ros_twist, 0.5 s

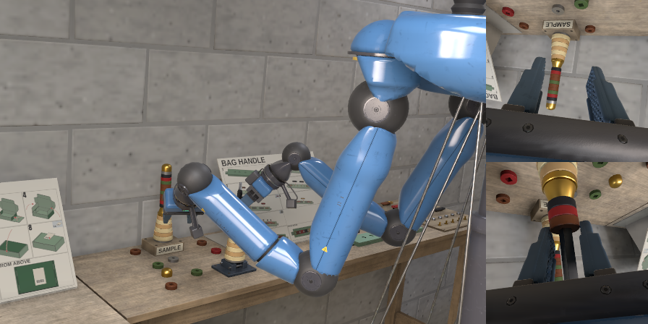R 556 89 174, 57 34 -75, -52 85 0, 31. L 551 301 189, 68 -39 -62, 50 87 0, 49. Base. Camera -514 1198 622, 68 -71 -20, -71 -70 8

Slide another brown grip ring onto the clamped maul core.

right_twist: {linear: {x: -0.027, y: -0.024, z: 0.012}, angular: {x: 0.00, y: 0.00, z: -0.04}}
right_gripper: {position: 0.043}
left_twist: {linear: {x: 0.020, y: -0.029, z: -0.014}, angular: {x: 0.00, y: 0.00, z: -0.04}}
left_gripper: {position: 0.045}
cmd_vel: {linear: {x: 0.000, y: 0.000}, angular: {z: 0.000}}
